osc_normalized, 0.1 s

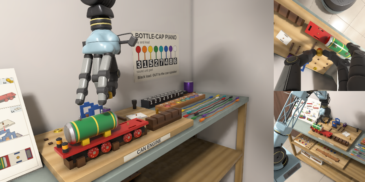R 723 154 182, -3 -1 -100, -59 81 1, 18, tips 0 -22 175, 30 95 176, 0 19 177, -30 102 174. Camera 229 402 280, 80 -57 -19, -59 -81 -6

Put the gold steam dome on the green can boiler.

[-0.035, 0.035, 0.006, 0.008, 0.008, 0.213, 0.95, 0.000, 0.000, 0.000, 0.000, 0.000, 0.000, 0.000, 0.000, 0.000, 0.000, 0.000, 0.000]
